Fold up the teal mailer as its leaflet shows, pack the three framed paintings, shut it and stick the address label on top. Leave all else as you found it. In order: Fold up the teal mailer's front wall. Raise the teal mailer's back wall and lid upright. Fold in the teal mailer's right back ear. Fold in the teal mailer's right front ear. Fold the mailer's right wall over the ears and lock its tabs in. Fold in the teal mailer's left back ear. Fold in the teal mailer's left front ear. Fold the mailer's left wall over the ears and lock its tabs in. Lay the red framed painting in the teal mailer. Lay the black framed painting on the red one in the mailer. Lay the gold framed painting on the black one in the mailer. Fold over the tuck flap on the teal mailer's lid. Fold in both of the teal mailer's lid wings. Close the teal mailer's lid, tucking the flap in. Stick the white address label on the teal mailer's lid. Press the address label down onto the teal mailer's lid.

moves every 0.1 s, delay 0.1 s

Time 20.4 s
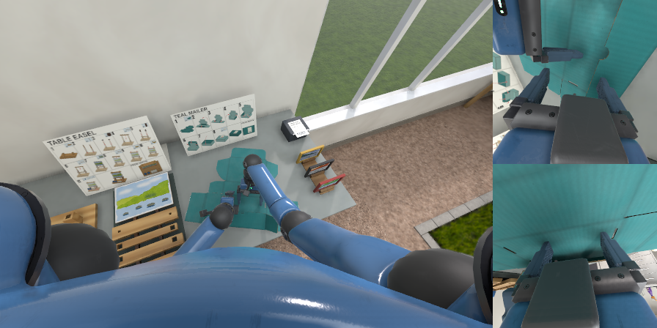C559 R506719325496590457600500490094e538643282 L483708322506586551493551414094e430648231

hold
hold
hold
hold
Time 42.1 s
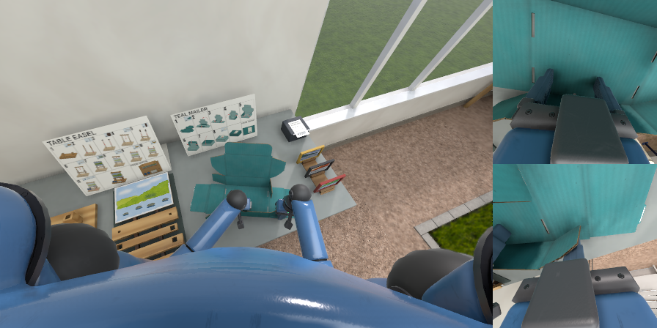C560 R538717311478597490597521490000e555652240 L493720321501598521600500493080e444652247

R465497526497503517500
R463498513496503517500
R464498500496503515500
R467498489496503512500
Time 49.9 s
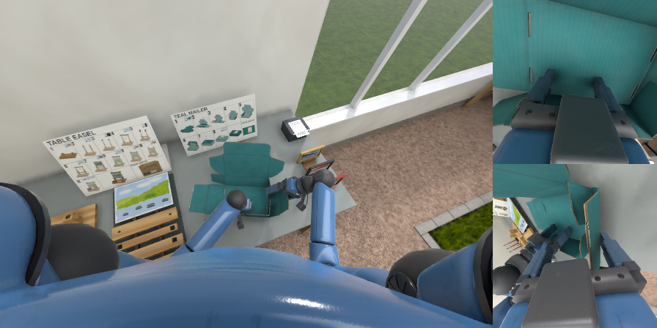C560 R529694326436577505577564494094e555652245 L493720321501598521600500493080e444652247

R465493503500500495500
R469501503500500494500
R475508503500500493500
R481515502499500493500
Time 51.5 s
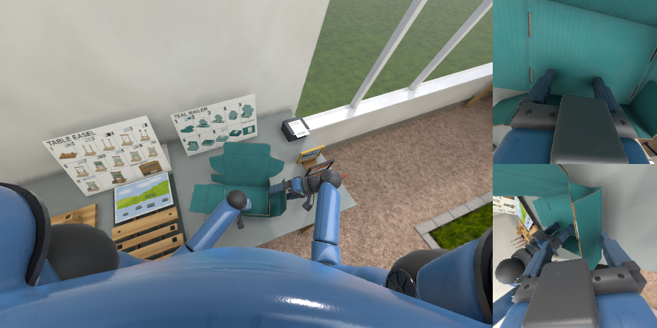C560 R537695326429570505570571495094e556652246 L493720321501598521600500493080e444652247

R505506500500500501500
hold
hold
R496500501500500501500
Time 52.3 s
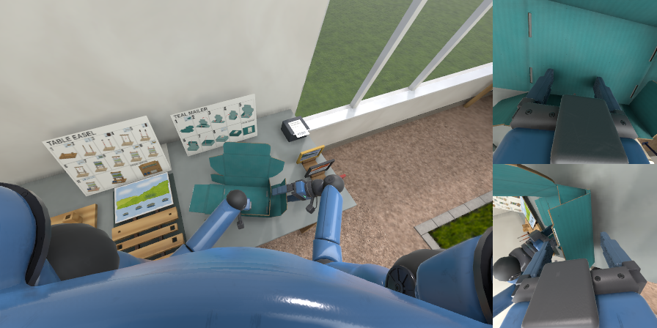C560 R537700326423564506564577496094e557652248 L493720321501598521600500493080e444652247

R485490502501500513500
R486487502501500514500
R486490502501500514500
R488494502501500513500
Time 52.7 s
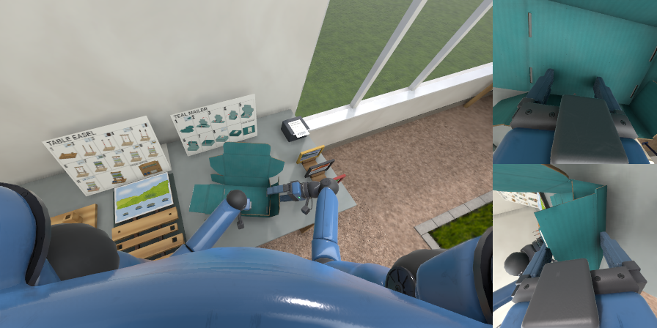C560 R530698326413548506548587497094e557652249 L493720321501598521600500493080e444652247

R490497501500500511472
R495499501500500506500
R498500501500500502500
R500500501
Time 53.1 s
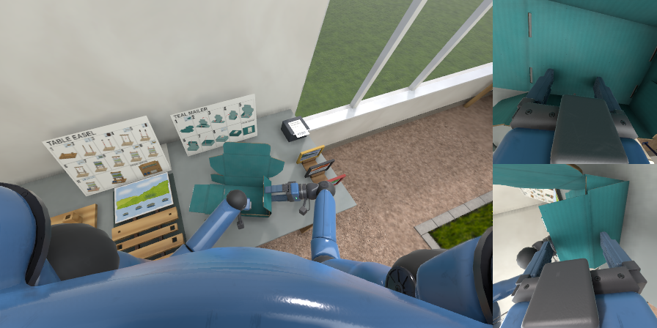C560 R526696327406535507535594498081e557652250 L493720321501598521600500493080e444652247

hold
hold
R499502501500500499484
R499506501499500490500
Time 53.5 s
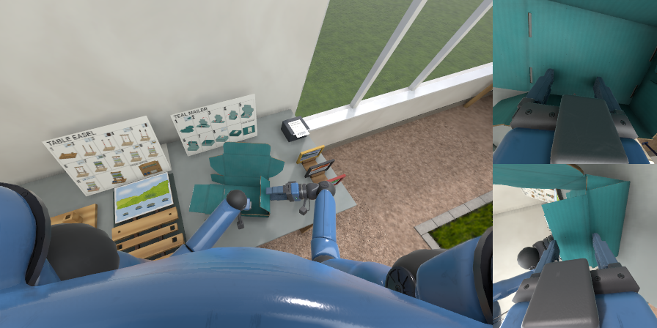C560 R526696327406534507534594498066e557652250 L493720321501598521600500493080e444652247

R498511501498500480493
R497512500499500476500
R497511500499500476500
R498508501499500476500
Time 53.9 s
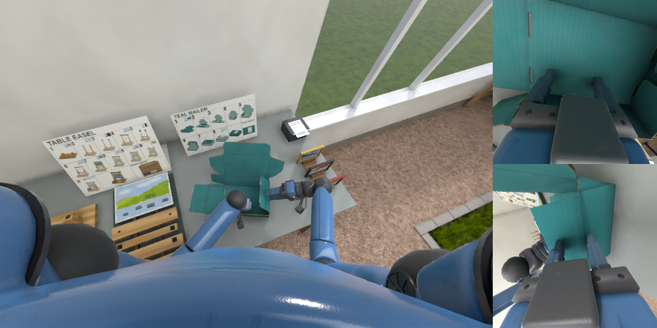C560 R525699327418557506557582497045e556652247 L493720321501598521600500493080e444652247

R498507501501501476500
R498508501504502477500
R499509501507502478494
R499510502509502478500
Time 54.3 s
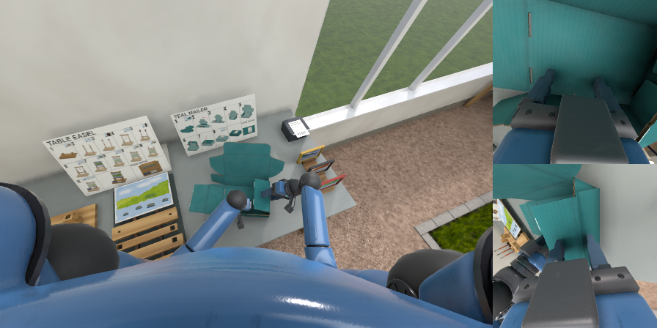C560 R524702327444582509582557496045e555652242 L493720321501598521600500493080e444652247

R499513503510502478500
R501516505511504479500
R502521508512505480490
R504528512513505480500
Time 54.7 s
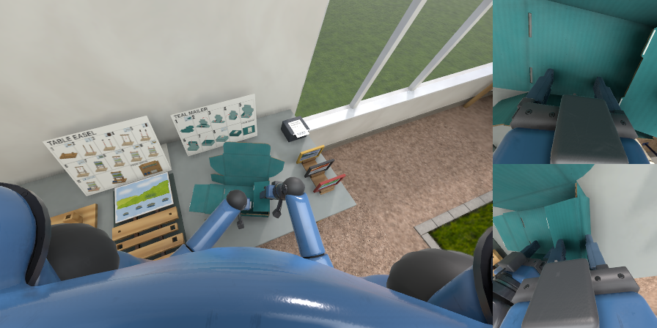C559 R524704329476593527597525499038e558652236 L493720322502597522600500493080e444652248

R507536517514506481500
R500504506499500500500 L500503506499500500500
hold
R500504505500500498510
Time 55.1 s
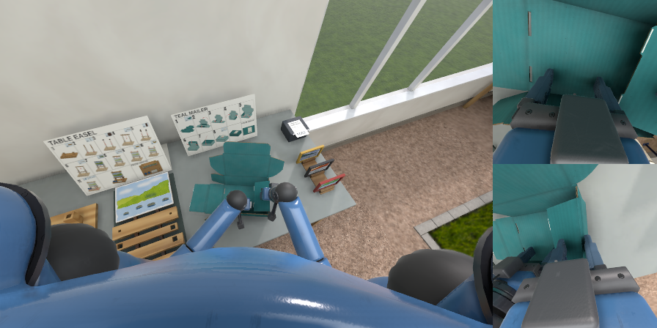C559 R524704329481593532598520499036e558652235 L493720322501598522600500493080e444652248

R500505501500500499500
R500505501500500500503
hold
R500509502500500499489 L500504500
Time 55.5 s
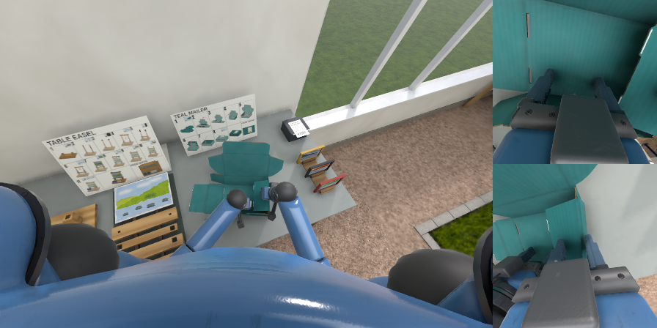C559 R524703329482593532598519499046e558652234 L493720322502597522600500493080e444652247

R501513503501500497500 L500505500
R502517504501500497500 L500507500
R503521505500501497500 L500508500
R503521505499501497500 L500509500
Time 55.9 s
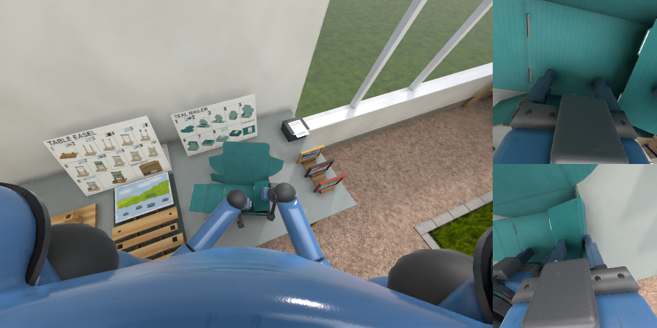C559 R524705330484593534598517500038e558652235 L494720323502597523600500493080e444652248

hold
hold
hold
hold
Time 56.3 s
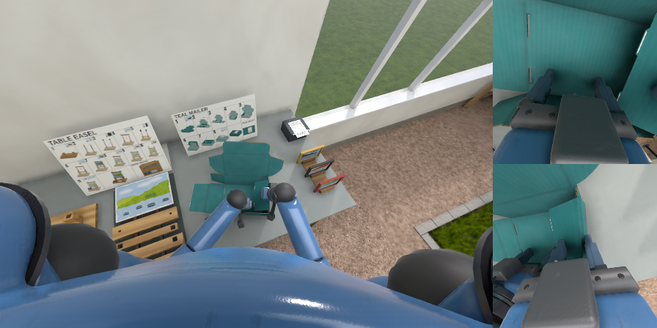C559 R524705331483593534598518500038e558652236 L494720324502597523600500493080e444652249

hold
hold
hold
L499505499
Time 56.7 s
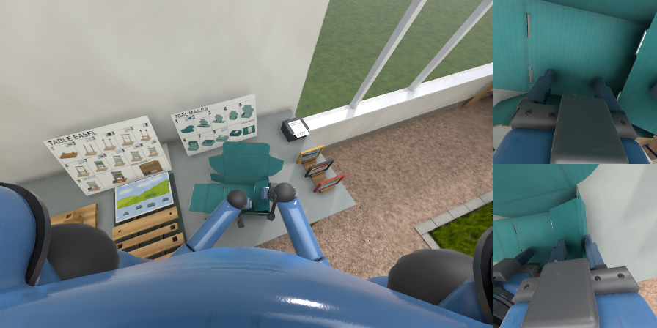C559 R524705331483593534598518500038e558652236 L494720324502597523600500493080e444652249

R504515503498500499500 L496487497498500500500
R504511502497499503500 L491466496497499499460
R504508501497499504500 L484459501497500495460
R503504500497499504500 L476467504496501492460
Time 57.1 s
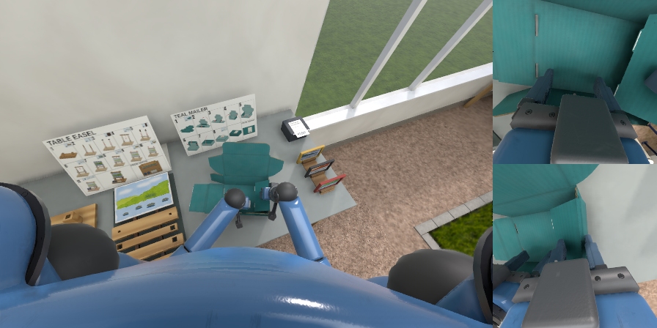C560 R524705329478592531597523501038e557652234 L491710321503598521600498493080e442652243

R503501499497498505500 L468474507495501488500
R502498498497498506500 L461477510494502485500
R501498498498499504500 L458481514493503483500
R500500499 L457485517494502483460
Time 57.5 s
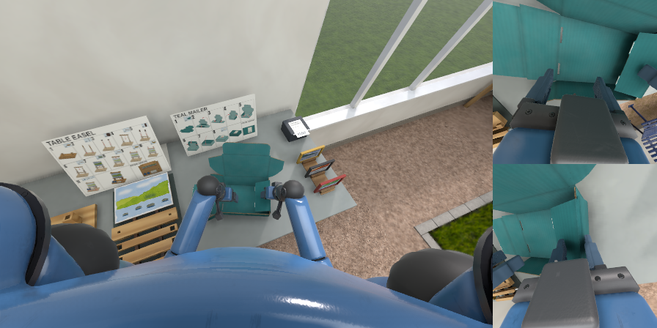C560 R525705328470591527595531502037e557652234 L475699324524596512597477492066e446651241

L458492523495502483460
L460498529496502484460
L463502535497501484460
L469505538497501485500
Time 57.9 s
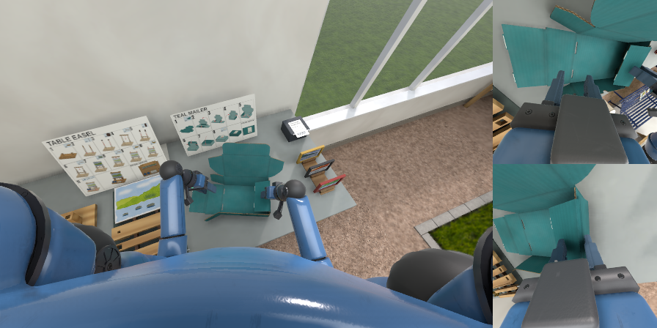C560 R525704328469591527595531502036e556652234 L459696333546589504589455491040e447652253

L480506543499501487500
L492508547501501489500
L502510546501501491500
L510512542501500492500
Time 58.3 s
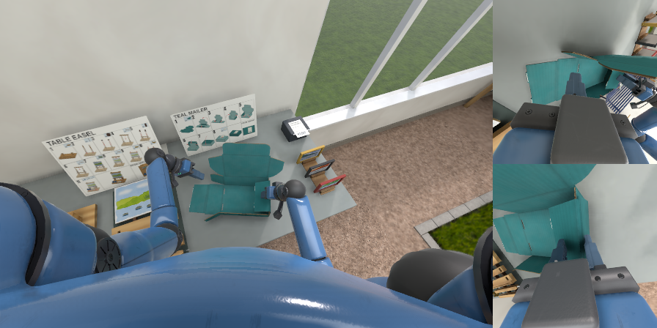C560 R525704328470591527595531502036e557652234 L451699352564577501576436491000e439648276

L520515530500500491500
L526518515500500491500
L529519502499500491500
L528517493497500491500
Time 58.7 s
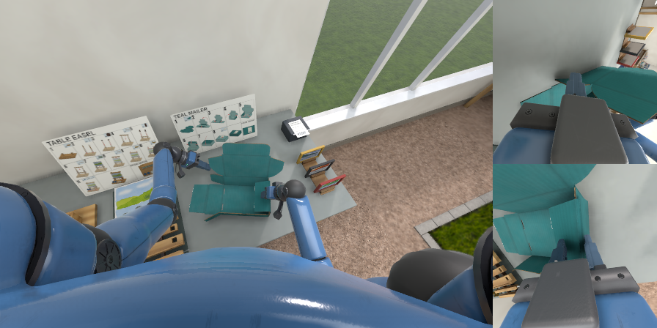C560 R525704328469591527595531502036e557652234 L460706365576565500565425490000e436641293

L521512485495500491500
L513507480494500492500
L509504479494500493500
L507502482495500493500
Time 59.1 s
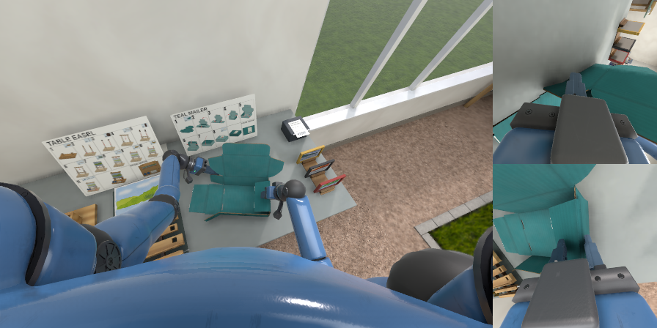C560 R525705328469591527595531502036e556652234 L467710360583556496555417496000e436641293

L504502488
L501501496499500499500
hold
hold
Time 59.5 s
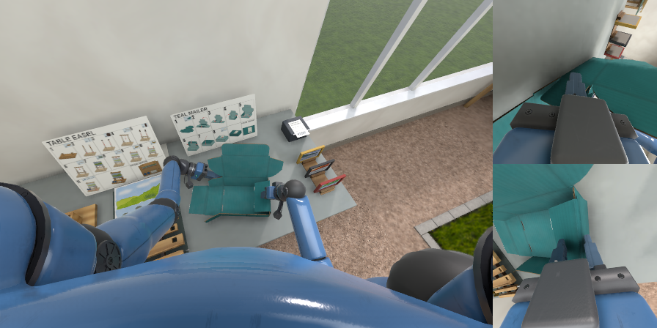C560 R525705328469591527595531502036e557652234 L469711355586550494550413500000e437642291

hold
R500500500499498506500 L495487512503500501500
R500500500499496512500 L491473523505499503500
R501499499499495514500 L494464521503499502500
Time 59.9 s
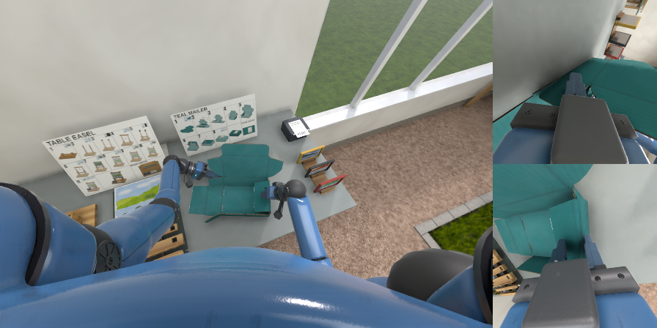C560 R525705328466590525594535503036e556652234 L468709357586551495551414498000e437642292

R501499499499495514500 L501460513499499499500
R501499500499497509500 L504459508496499498500
L505462503495500498500
L505471492
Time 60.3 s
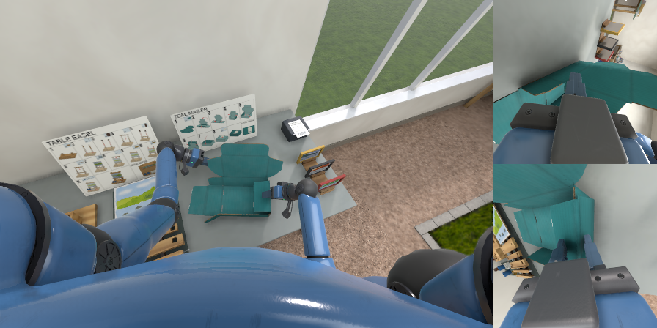C560 R525704328448582521585552508036e555652235 L468689364586551496551414500000e437642291

L505481482498500499500
L505489475
L504492473
L503495477
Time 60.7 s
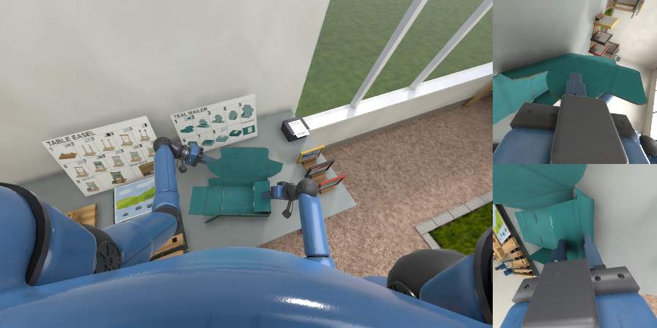C560 R525704328448583521585552508036e555652235 L469682357586551494551414502000e439646283

L503496483
L502498491
hold
hold
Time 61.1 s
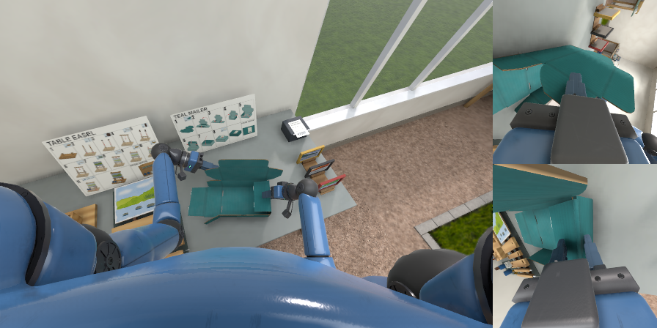C560 R525704328448583521585552508035e555652236 L470680350586550494551414502000e441648276

R497502498498501493506
R494504497497501486504
R494507499500502482500
R497510502504504481500
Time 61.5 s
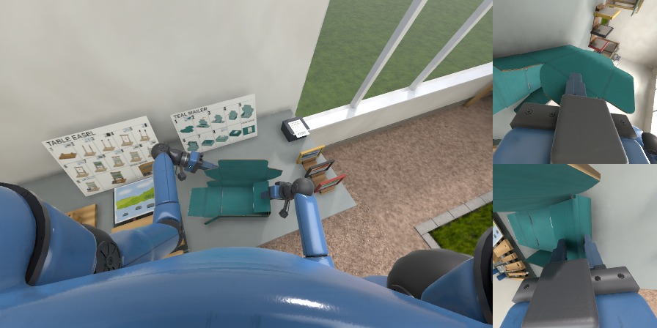C560 R523705327460590520592540506042e556652236 L470680350586550494550414502000e441648276

R499512504508505482500
R501514507511505484490
R503515509513505485500
R505516510513505486500 L500500500
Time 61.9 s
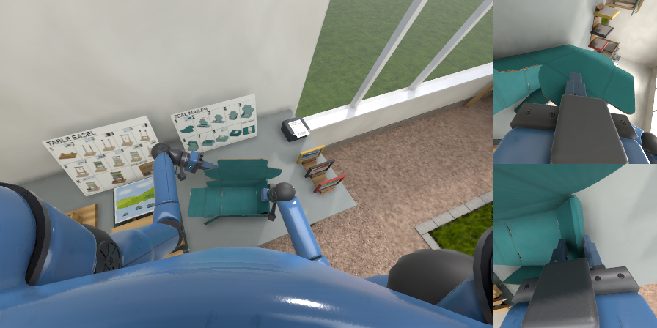C560 R523710329484594531599516503030e558652235 L471680350586550494550414502000e441648276

R506515511512505489500
R506513510511504491493
R507509505
R507506501502500499473
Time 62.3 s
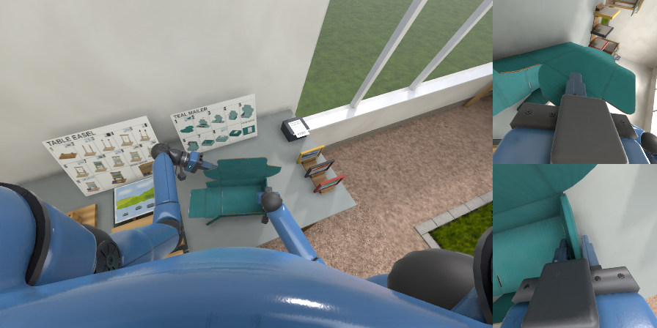C560 R525716334503587549600498497027e559652235 L470680350586550494550414502000e441648276

R506504500
hold
hold
hold
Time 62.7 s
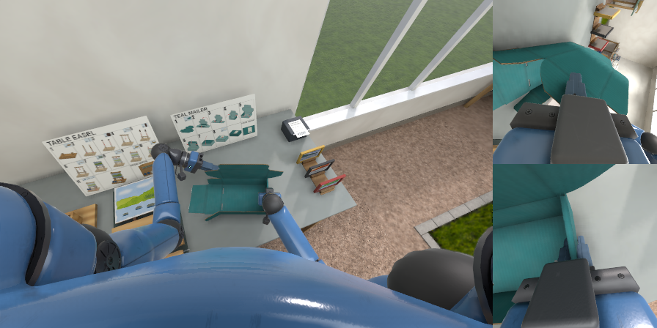C560 R527716334502586550600499498013e559652234 L470680350586550494550414502000e441648276

R503509501500502497500 L493506520502500506500
R503515502500504495510 L485514537504499512500
R503516501 L482521536504499514500
L483530527503499515500
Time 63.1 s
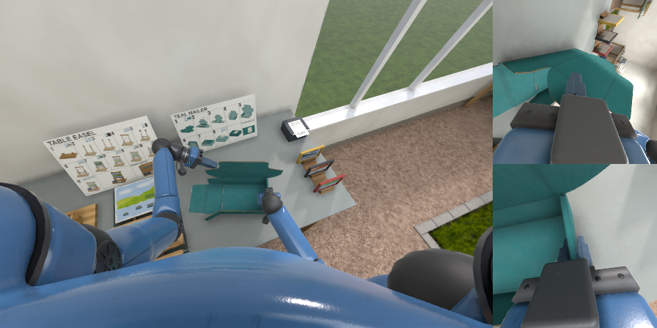C559 R527717336505586551600497496014e559652236 L466684360580560497560420499000e439645287

R503516501499502497493 L484538518501499517500
R503518501 L485544511500499517500
R502515502500502498491 L492545505500500515500
R503514502501502498507 L501542501500500512500
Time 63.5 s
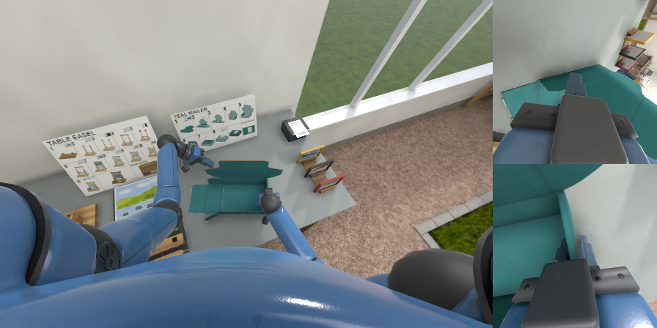C559 R527718335505587549600496496023e559652236 L461699366566575499575434499000e439643290

R505513502502504495500 L506538500501500508500
R507513503502505493500 L507532499500500506500
R506513503502505493500 L504519500
R504512503503503496500
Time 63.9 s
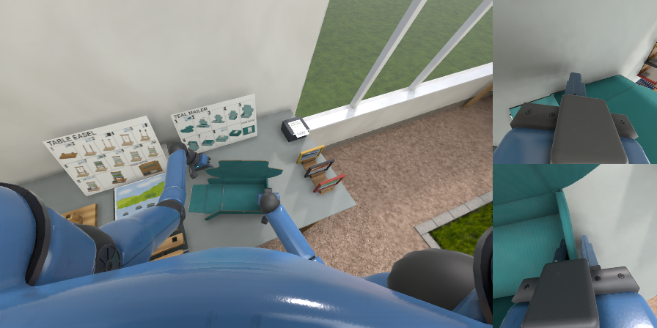C559 R528719335510587547599492494030e558652238 L462716365555584498584445498000e442643291

hold
hold
hold
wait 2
L501502504
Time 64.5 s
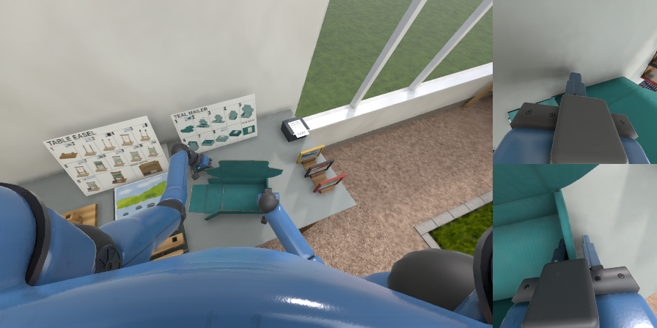C559 R528718335511587547599491493030e558652238 L462716365555584499584445498000e442643291

hold
hold
hold
R500494509503501501512
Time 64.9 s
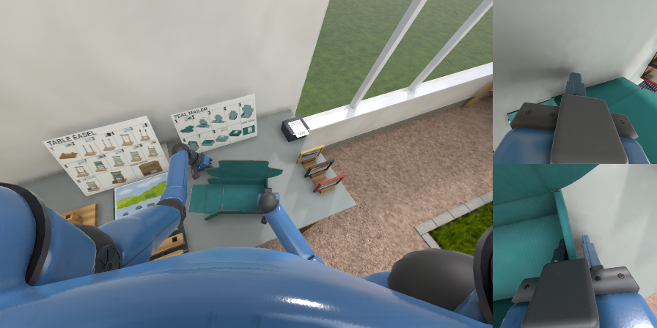C559 R528718335511587547599491493030e558652238 L463717366555584499584445498000e442643292

R497476514503499504500
R495458512502498505500
R493452502499498504540
R487464492494499503500
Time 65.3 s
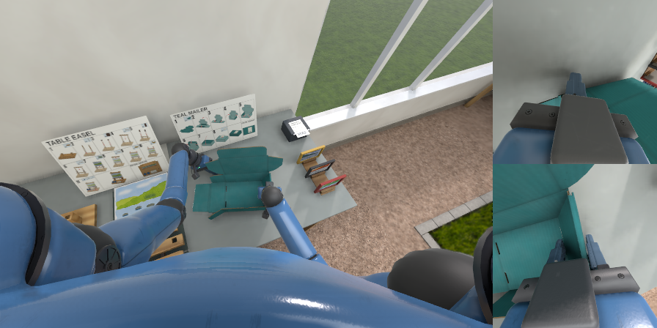C560 R526703337504588548600498496056e558652236 L463717365555584498584445498000e442643290

R480479485487499502500
R472493479480499501500
R468503477476500501500
R475514482480500500500
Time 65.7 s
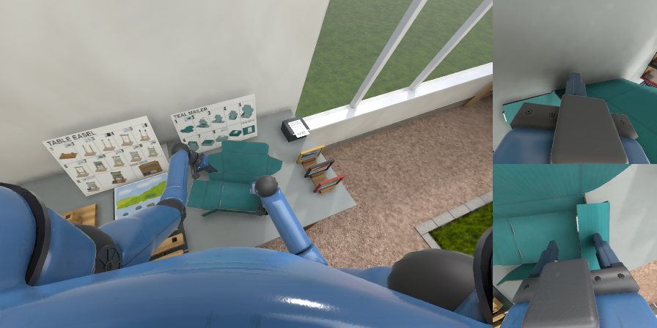C560 R516698331501596528600500497070e555652243 L463717365554584499584445498000e442643291

R484523488486500500500
R493537489
R500552489495500502500
R501500501500500501500
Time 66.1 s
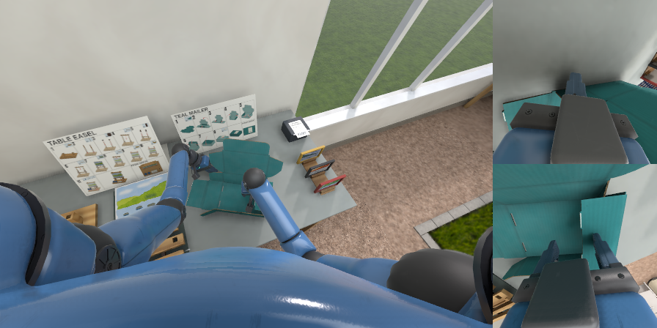C559 R510701328504599513600497497069e550651253 L463717365555584499584445498000e443643292

hold
R501500505501500503497
hold
hold
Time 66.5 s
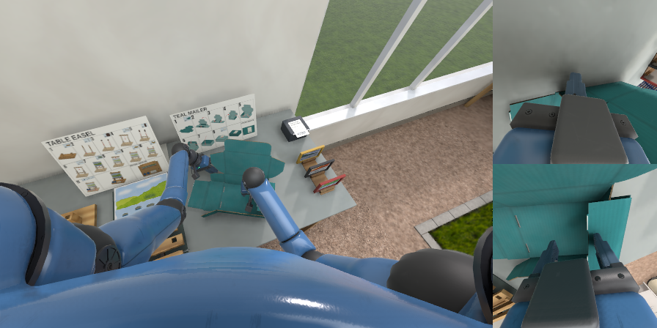C560 R509700329503599515600498497070e548651252 L462717365554584498584446498000e441643290

R501483498499500502524 L487478506500505497500
R506465497499501504500 L477459512500509494530
R514467498498502510500 L477460506500508495500
R525480495496502515500 L482471492500506497500
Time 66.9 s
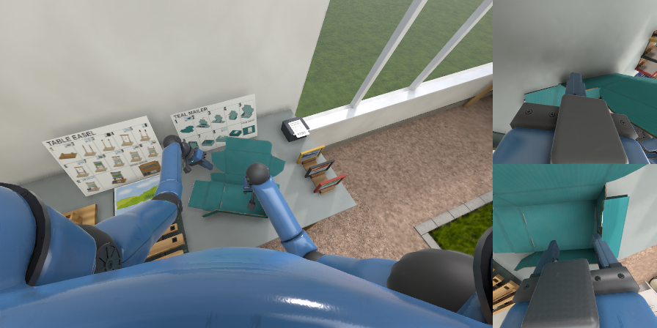C560 R513690328496599513600505495067e551652251 L456704368559580493580441490000e438640295

R535487492495503521500 L487478477502503500500
R541491490494504526500 L489482465503501503540
R538498491496504529500 L494484457503501505540
R531507494499503530500 L500486454504500507540
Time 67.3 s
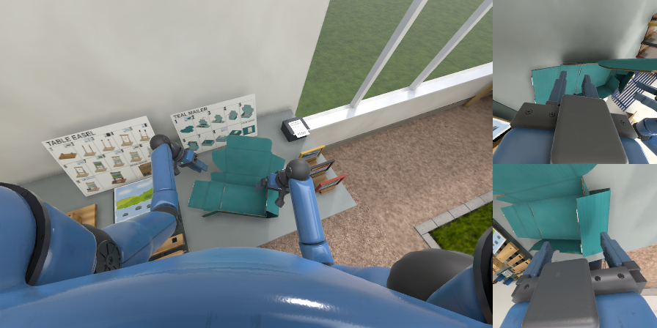C560 R527686325465593508593536490094e555652245 L450696357557582495581443486039e438645286

R523515496500501528500 L512490456505499510534
R517518498502500526500 L525494460505499512500
R510514500502500517500 L534496462505499514500
R504506500501501506500 L539497463506499516500
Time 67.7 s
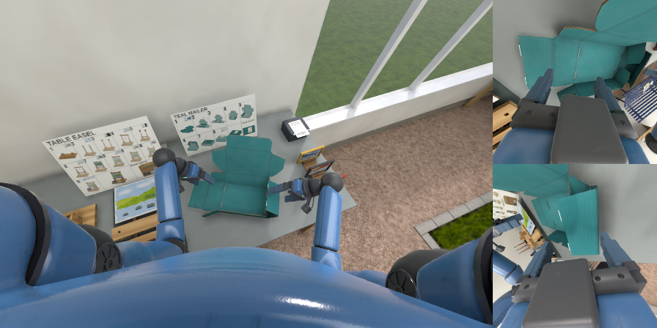C560 R536692323429569510569572490094e555652241 L460692336540592503591461483080e447652256

L541503467507498516500
L541512473507498516500
L540521480507498515500
L538528486507498514500
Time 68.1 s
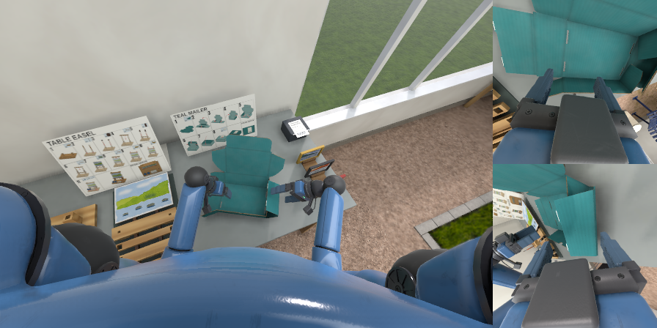C560 R536692324428569511568572489094e554652241 L478697324515598515598488483080e444651241

L530533491505498511500
R500500501 L519535496503499506500
L509535499501499502500
L503533499
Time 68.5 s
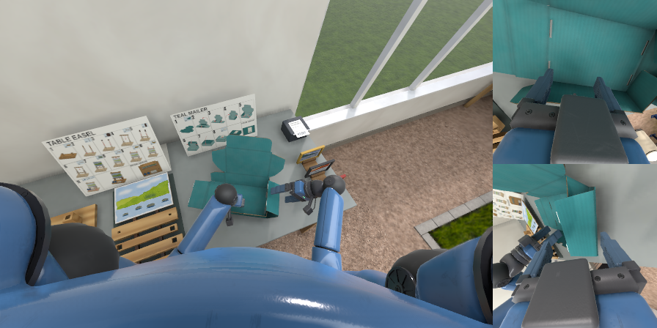C560 R536693323429569511568572489094e554652241 L486710321503598520599500485080e441651241

L501524499
L500510499
hold
L500500500
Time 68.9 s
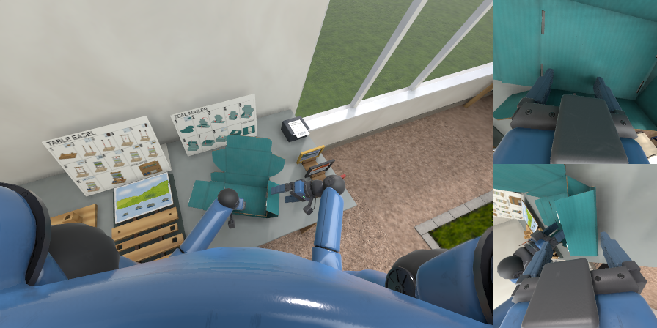C560 R536692324429569511568572489094e555652241 L487718321503598520599500485080e442652242

hold
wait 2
R499499499 L499499499
hold
hold
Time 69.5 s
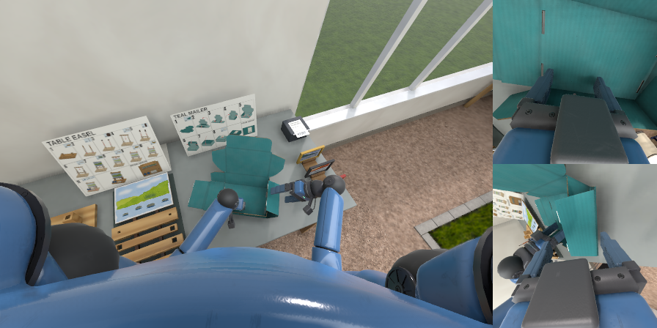C560 R536692323429569511568572489094e554652241 L487718321503598520599500485080e442652242

R502499503500499500460
R512494515500498502460 L500503500
R522489528500496503460 L501508501
R527488534501495503460 L502510501
